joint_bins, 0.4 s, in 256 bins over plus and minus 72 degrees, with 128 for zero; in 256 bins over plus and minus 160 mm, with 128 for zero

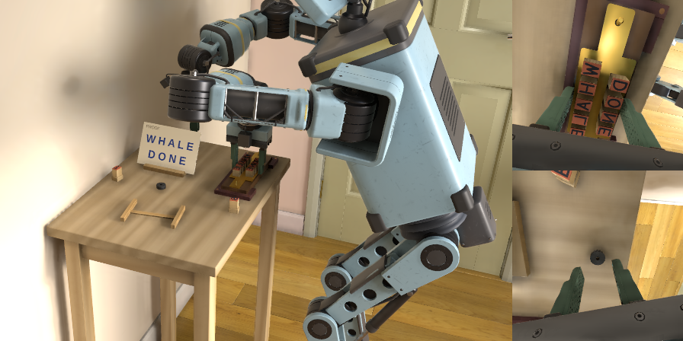R joints 125 15 -106 83 -82 77 -130, 545 -51 59, 0 -1 -100, 29 -96 1, 39. L joints 124 22 -108 125 -96 73 13, 350 51 31, 0 -2 -100, -100 1 0, 62. Torso joints 379. Base. Camera -129 1587 863, 25 -85 -46, -95 -31 5

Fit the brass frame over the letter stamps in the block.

125 128 127 127 126 126 128 90 129 128 129 128 129 129 128 180 128 128 128 128
